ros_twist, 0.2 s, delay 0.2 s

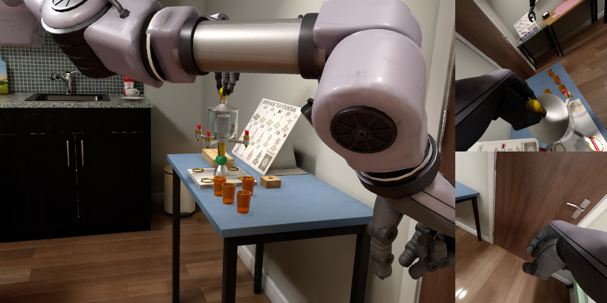R 467 -706 236, 3 26 -96, 100 2 4, 19, tips 14 30 125, 22 64 125, 5 63 125, -11 40 66, -27 38 60. L 629 401 329, 1 -1 -100, -18 98 -1, 23, tips 16 -26 124, 22 -64 126, 5 -64 125, -12 -43 56, -28 -40 51. Base. Camera 160 -1033 440, 32 92 -21, 95 -32 3

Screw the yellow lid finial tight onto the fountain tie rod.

right_twist: {linear: {x: 0.000, y: 0.000, z: 0.000}, angular: {x: 0.00, y: 0.00, z: 0.00}}
right_gripper: {position: 0.019}
right_thumb: {thumb_x: 0.000, thumb_y: 0.000, thumb_z: 0.000}
right_index: {index_x: 0.000, index_y: 0.000, index_z: 0.000}
right_middle: {middle_x: 0.000, middle_y: 0.000, middle_z: 0.000}
right_ring: {ring_x: 0.000, ring_y: 0.000, ring_z: 0.000}
right_little: {little_x: 0.000, little_y: 0.000, little_z: 0.000}
left_twist: {linear: {x: 0.000, y: 0.000, z: 0.000}, angular: {x: 0.00, y: 0.00, z: 0.00}}
left_gripper: {position: 0.010}
left_thumb: {thumb_x: 0.002, thumb_y: 0.091, thumb_z: 0.025}
left_index: {index_x: 0.005, index_y: -0.057, index_z: 0.015}
left_middle: {middle_x: 0.000, middle_y: -0.037, middle_z: 0.007}
left_ring: {ring_x: 0.000, ring_y: 0.000, ring_z: 0.000}
left_little: {little_x: 0.000, little_y: 0.000, little_z: 0.000}
cmd_vel: {linear: {x: 0.000, y: 0.000}, angular: {z: 0.00}}
